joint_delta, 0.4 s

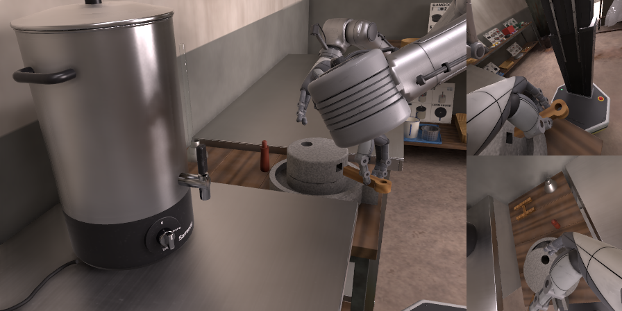R joints 18 38 -27 134 57 -84 115, 490 -89 1013, -19 88 -44, 62 -24 -75, 104, tips 9 -10 133, 25 113 135, 7 113 136, -11 43 72. L joints 58 47 -85 130 87 -60 -40, 340 81 899, -7 16 -98, 65 76 8, 14, tips 16 -35 133, 26 -65 135, 6 -65 135, -11 -46 60. Torso joints 829. Base. Camera 392 978 1366, 27 -86 -42, -96 -28 -5

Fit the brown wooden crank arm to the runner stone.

R500500500500500500500499t500500500i500500500m500500500r500500500 L494505500500490508464486t502467486i496518492m499517492r500501501 B500500500
